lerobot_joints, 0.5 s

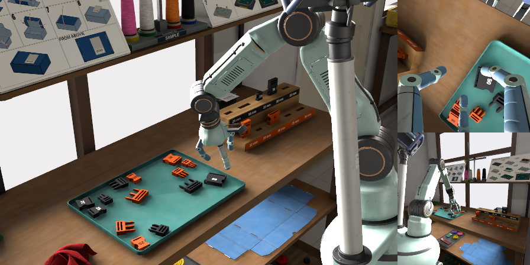R joints -21 17 111 -31 53 -48, 404 68 74, 2 -37 -93, 0 93 -37, 74, tips 0 -45 146, 39 23 147, -39 23 147. Torso joints 162. Base. Camera -492 1137 879, 61 -65 -46, -73 -68 -1
{"j1.pos": -21.0, "j2.pos": 17.4, "j3.pos": 110.7, "j4.pos": -31.1, "j5.pos": 52.9, "j6.pos": -47.9, "grip.pos": 52, "thumb_x.pos": 0.0, "thumb_y.pos": -45.3, "thumb_z.pos": 146.5, "index_x.pos": 39.1, "index_y.pos": 22.6, "index_z.pos": 146.7, "middle_x.pos": -39.1, "middle_y.pos": 22.6, "middle_z.pos": 146.5, "t1.pos": 162.4, "forward.pos": 0.0, "left.pos": 0.0, "turn_left.pos": 0.0}

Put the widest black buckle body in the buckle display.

{"j1.pos": -31.2, "j2.pos": 22.0, "j3.pos": 113.5, "j4.pos": -45.6, "j5.pos": 53.9, "j6.pos": -41.2, "grip.pos": 53, "thumb_x.pos": 0.0, "thumb_y.pos": -45.0, "thumb_z.pos": 146.5, "index_x.pos": 38.9, "index_y.pos": 22.3, "index_z.pos": 146.7, "middle_x.pos": -38.9, "middle_y.pos": 22.6, "middle_z.pos": 146.6, "t1.pos": 162.4, "forward.pos": -0.1, "left.pos": 0.2, "turn_left.pos": 0.0}
